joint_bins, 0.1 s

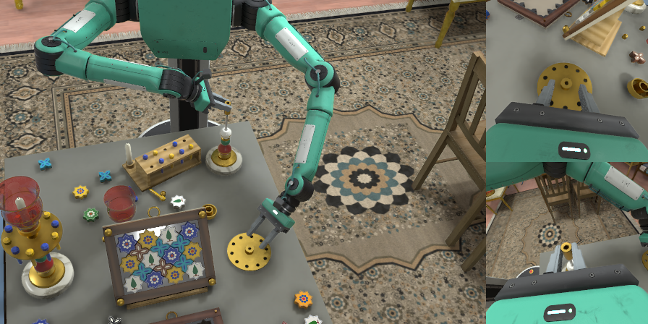R joints 98 22 -95 104 -52 35 -39, 482 152 1083, -19 81 -55, 97 23 0, 20. L joints 88 34 -121 55 -14 30 -76, 840 262 851, 49 -59 -64, -77 -64 0, 49. Torso joints 607. Base. Camera 1793 105 2298, -66 6 -75, 1 100 7

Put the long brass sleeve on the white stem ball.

124 128 126 128 126 126 126 27 128 128 128 128 128 128 128 114 128 128 128 128
